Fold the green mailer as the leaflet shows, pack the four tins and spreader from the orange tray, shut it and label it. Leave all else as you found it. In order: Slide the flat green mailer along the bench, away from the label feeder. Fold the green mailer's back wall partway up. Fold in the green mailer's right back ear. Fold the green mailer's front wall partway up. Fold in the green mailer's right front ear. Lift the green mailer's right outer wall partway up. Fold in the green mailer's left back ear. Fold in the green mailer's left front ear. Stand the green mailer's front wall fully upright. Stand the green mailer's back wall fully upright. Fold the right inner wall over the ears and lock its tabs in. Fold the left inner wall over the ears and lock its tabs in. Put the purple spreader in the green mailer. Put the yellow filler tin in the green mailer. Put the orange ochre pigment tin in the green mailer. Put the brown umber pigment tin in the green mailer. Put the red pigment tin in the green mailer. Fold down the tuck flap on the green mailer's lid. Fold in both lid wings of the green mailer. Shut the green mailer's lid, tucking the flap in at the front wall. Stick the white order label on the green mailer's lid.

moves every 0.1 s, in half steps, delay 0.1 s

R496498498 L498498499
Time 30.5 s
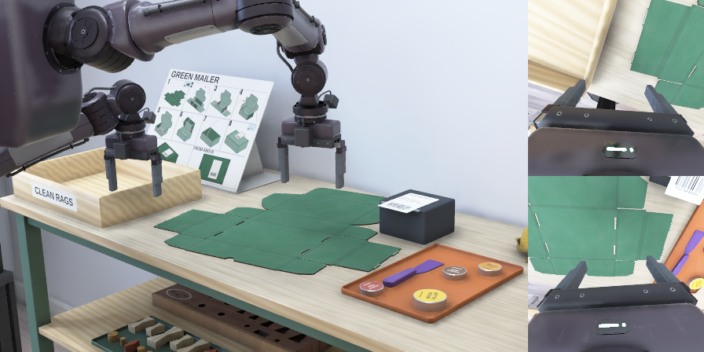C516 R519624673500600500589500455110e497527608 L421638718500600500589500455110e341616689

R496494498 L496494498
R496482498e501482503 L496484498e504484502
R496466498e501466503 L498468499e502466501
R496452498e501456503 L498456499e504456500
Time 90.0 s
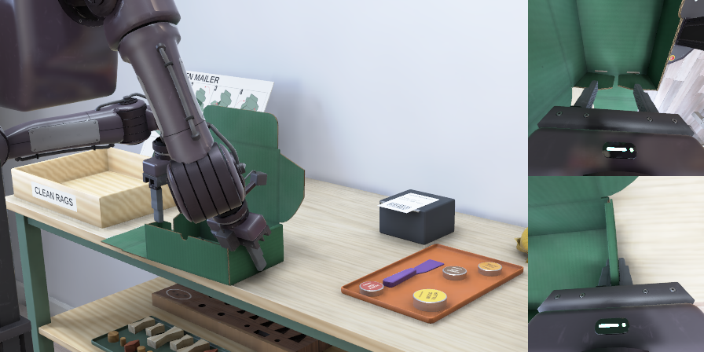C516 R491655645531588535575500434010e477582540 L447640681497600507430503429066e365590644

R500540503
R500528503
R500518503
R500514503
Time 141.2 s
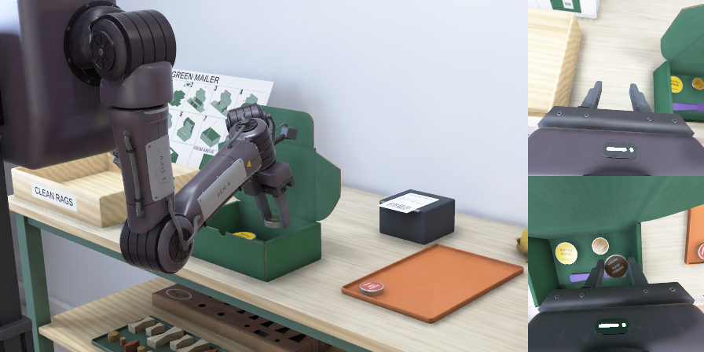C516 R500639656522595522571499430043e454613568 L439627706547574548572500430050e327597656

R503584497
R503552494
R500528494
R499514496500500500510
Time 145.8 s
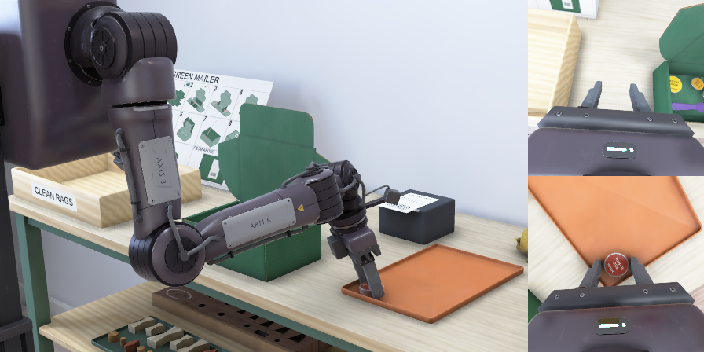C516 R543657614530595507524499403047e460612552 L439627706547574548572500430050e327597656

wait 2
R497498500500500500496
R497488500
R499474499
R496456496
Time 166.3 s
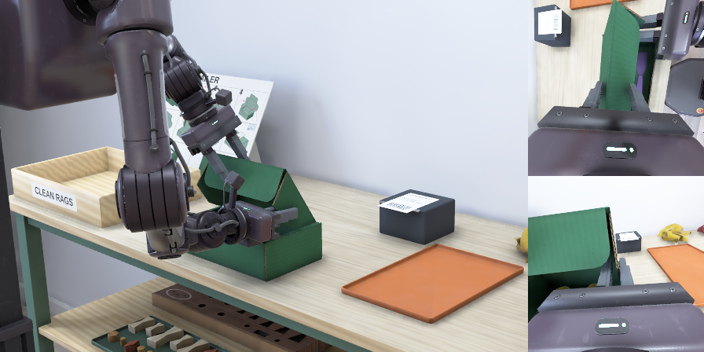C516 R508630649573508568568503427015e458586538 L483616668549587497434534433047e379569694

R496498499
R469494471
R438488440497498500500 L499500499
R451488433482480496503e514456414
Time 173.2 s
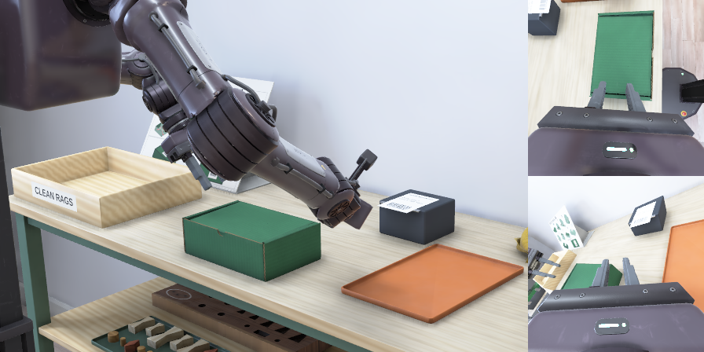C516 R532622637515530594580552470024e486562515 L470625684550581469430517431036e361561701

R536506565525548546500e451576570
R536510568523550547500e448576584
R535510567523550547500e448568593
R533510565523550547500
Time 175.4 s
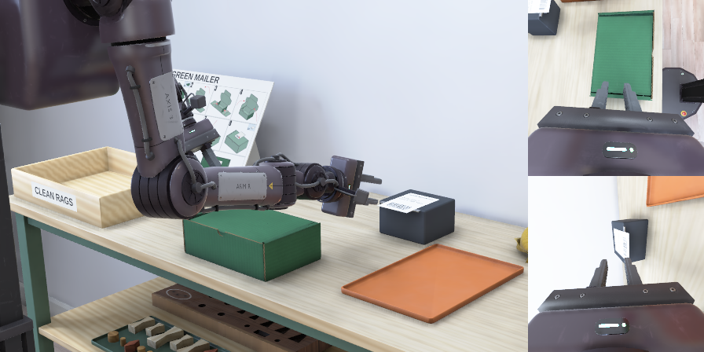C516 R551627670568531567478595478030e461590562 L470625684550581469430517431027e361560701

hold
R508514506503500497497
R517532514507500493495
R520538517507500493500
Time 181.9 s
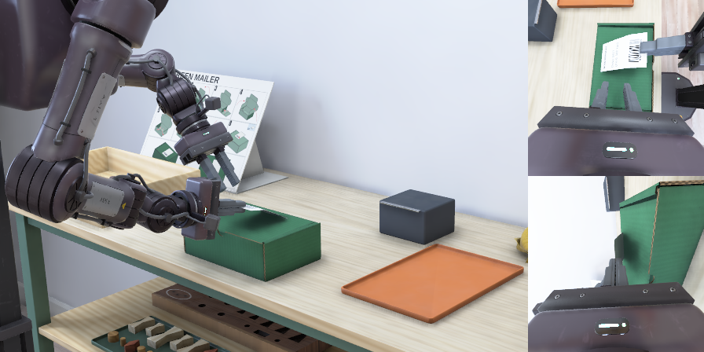C516 R484629656569521569485598485000e422581541 L479625678548580465429512430027e372563700

R493522493 L559502457491500506500
R494522494 L559502457493500507500
R497520494 L554506458493498507500
R499512496500502500500 L531530472494498503500
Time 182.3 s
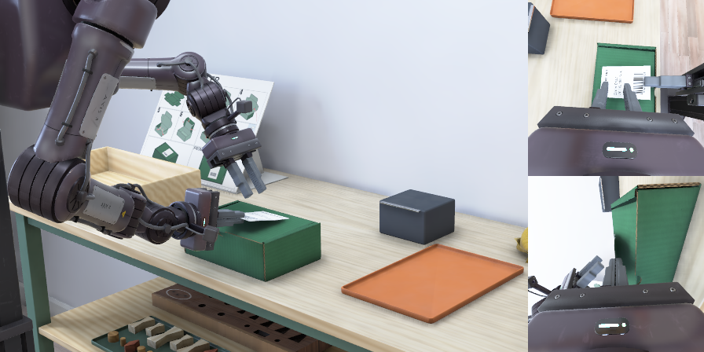C516 R483634656569521569485598485000e422581542 L492627669543580459429503430027e388565696

L506552489
L494544497500500500500
L494522500
L496514499
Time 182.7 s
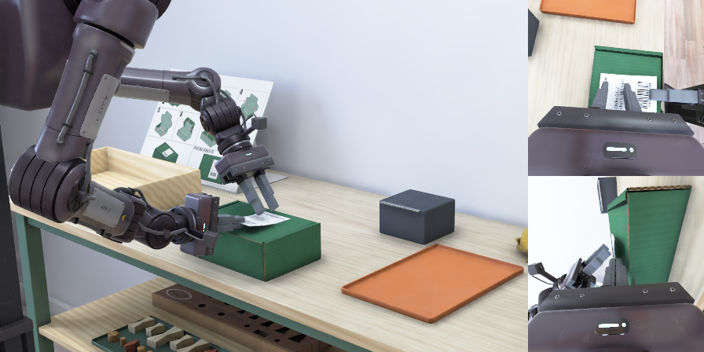C516 R483636655569521569485598485000e422582543 L496635665542580457429499429027e394567692

L499514499
L500514497
R501496499501500499510 L500516497
R500496500501500499508
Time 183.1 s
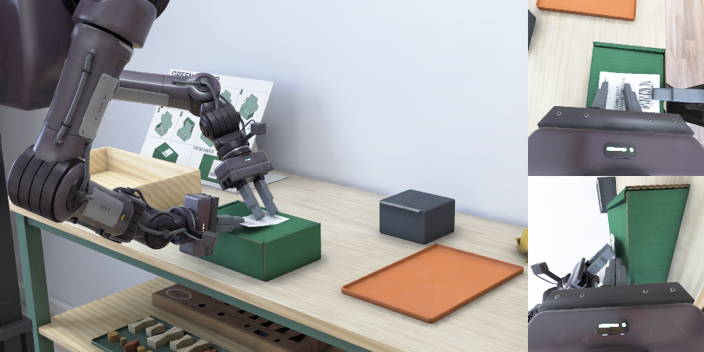C516 R483636655569522569485598484000e422582543 L496637665542580457429499429028e394567691

L499516499
hold
L500514497
hold
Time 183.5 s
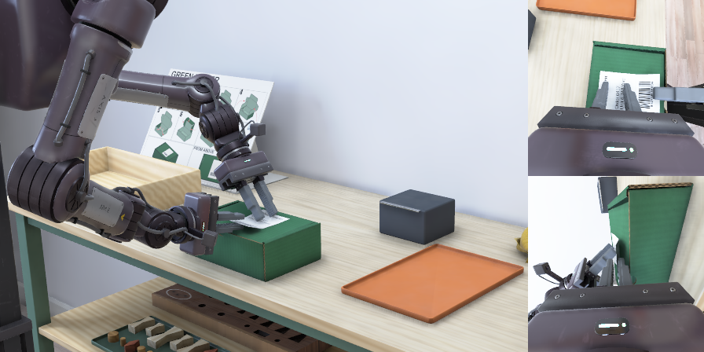C516 R483636655569521569485598485006e422582543 L496638665543579457429500429027e394567691

R501500496
R503500497
hold
hold
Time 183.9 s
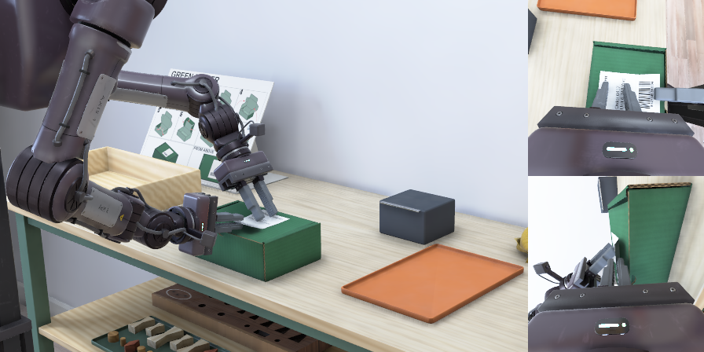C516 R482636655569521569485598485006e422582543 L496638665543579457429500429027e394567691

hold
hold
hold
R503500497
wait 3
R493496490
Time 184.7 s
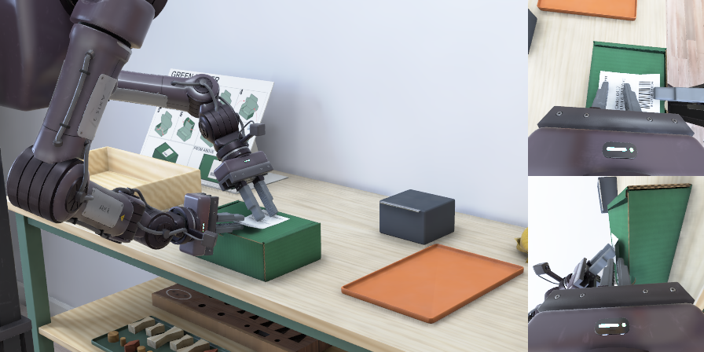C516 R483636655569521569485598485006e422582543 L496638666543579457429501429027e394567691

R482494479
R471492467
R469488457500500500513 L499510496
R487482440 L499494496
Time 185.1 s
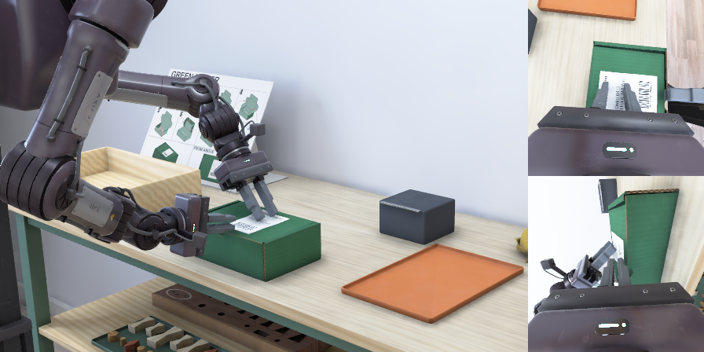C516 R478635650569521569485598485006e420579539 L496638666543579457429501429027e394567691

R507478427500500500521 L494478491
R531478425499500501500e519472434 L468476464
R547482431496500504528 L441490440
R554486436494500506500 L452504454
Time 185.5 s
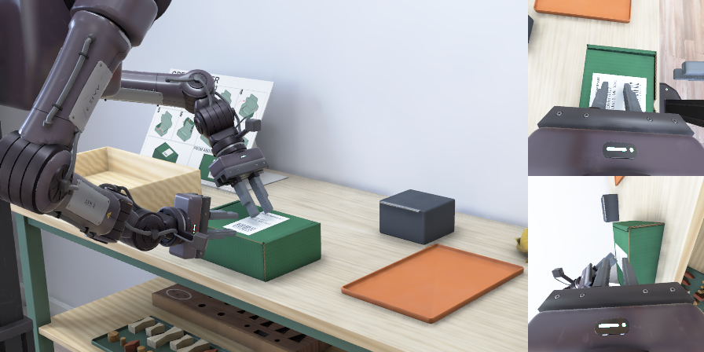C516 R482630635569523569484597483029e420573526 L491635660542580457429500429027e390568692

R559488440494500506508 L483510483
R564490443494500506500 L499516499
R564490443493500507507 L501518501
R563488441493500507500 L500516500
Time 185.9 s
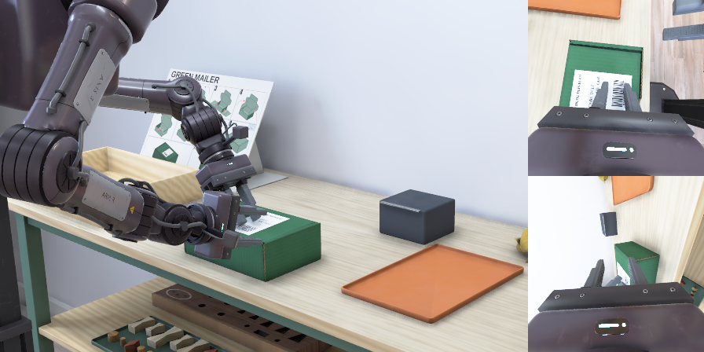C516 R495628622567530568479595479049e426568515 L488637657542580457429500429027e385571691

R556488446494500506500 L499512499
R533492465 L497514497
hold
R503502500500502500500
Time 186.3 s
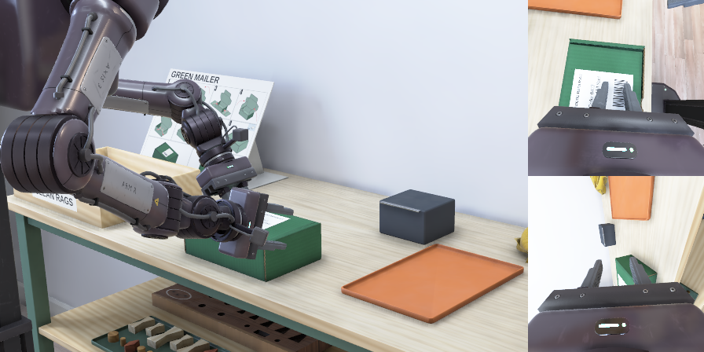C516 R505626613566534567476594476050e432562508 L488638657543579458429501429027e385571691

hold
hold
R499498499
L496508499500500503503
L493476501
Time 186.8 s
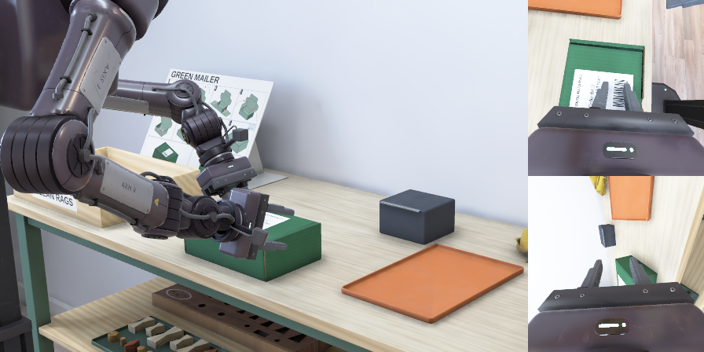C516 R505626613567534566476594476050e432563508 L488638657544579457429501429027e385571691

L484440510503500500506
L463436531506500494500
L437460547509500492504
L426474556511500489500
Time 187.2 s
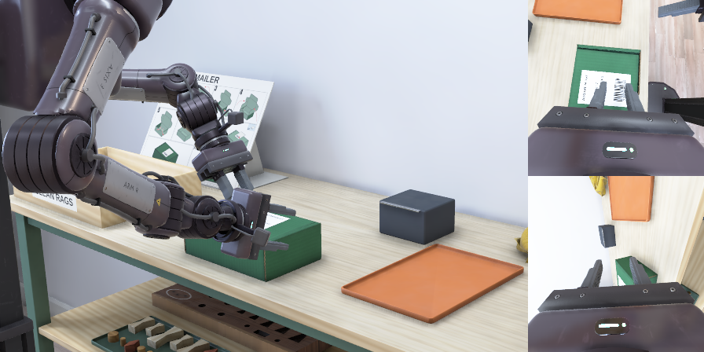C516 R505626613566535566475594476050e432563508 L485629660544580459430503429033e379569694

L426480559511502489504
L430482560511500489500e416462520
L433482560513500490505
L433480557511500489500
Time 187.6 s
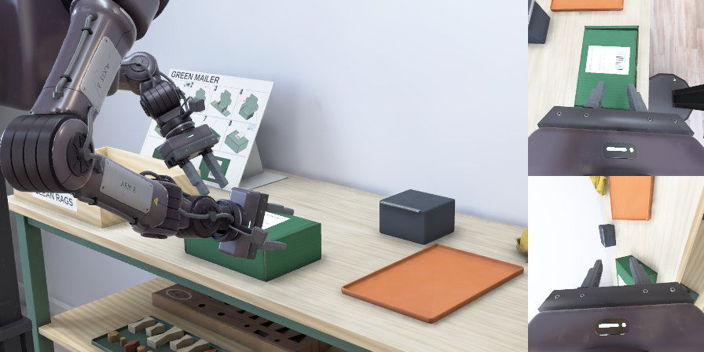C516 R505626613567534566476594476050e432562508 L468624673551579467430515430041e359562699

L431480556511500489504
L430480557511500489500
L434482553510500490500
L459488532506500494500
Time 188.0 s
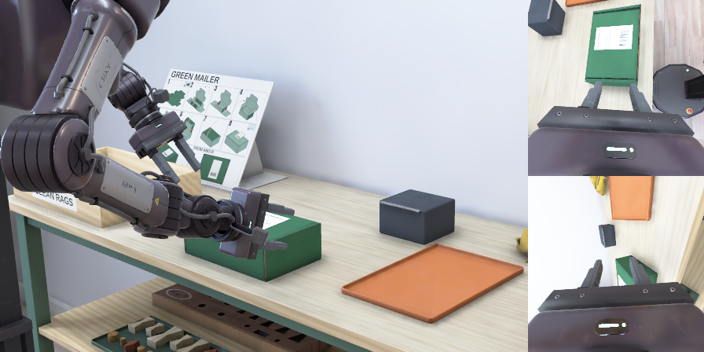C516 R505626613566534566476594476050e432563508 L453620687557578474432527432050e340551701

hold
hold
hold
hold
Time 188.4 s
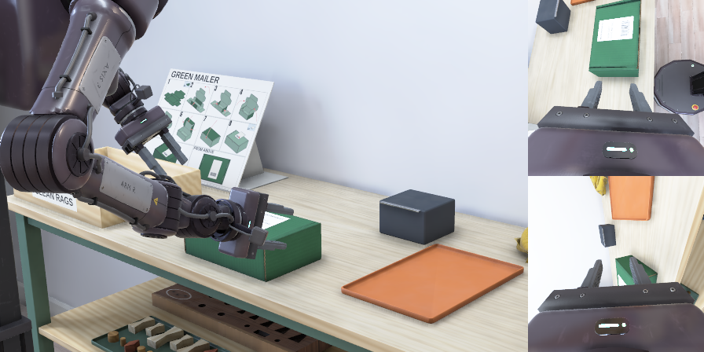C516 R505626613567534566476594476050e432563508 L448618691559577475433531433050e335546700

hold
hold
hold
hold
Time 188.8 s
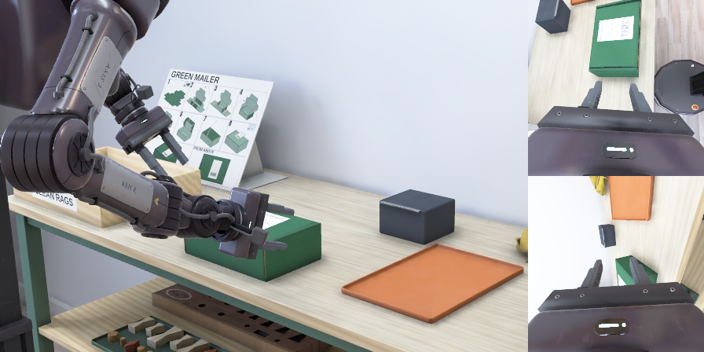C516 R505626613567534566476594476050e432563508 L448618691559577476433530433050e335546700

hold
hold
hold
L499498499
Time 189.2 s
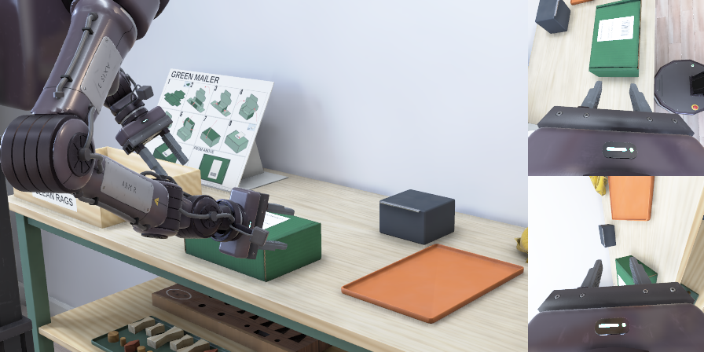C516 R505626613567534566476594476050e432563508 L448618691559577476433530433050e335546700

hold
hold
hold
hold
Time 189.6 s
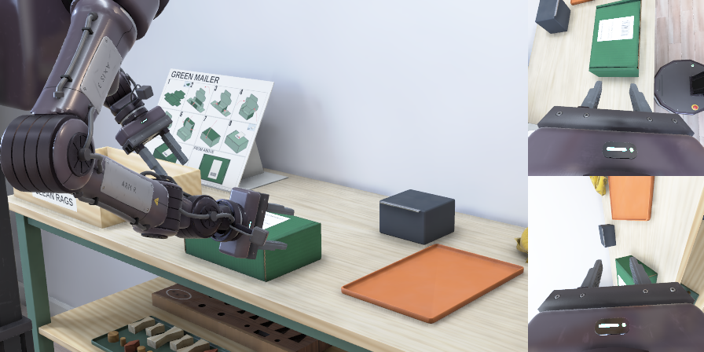C516 R505626613567534566476594476050e432563508 L448618691559577476433530433050e335546700

done
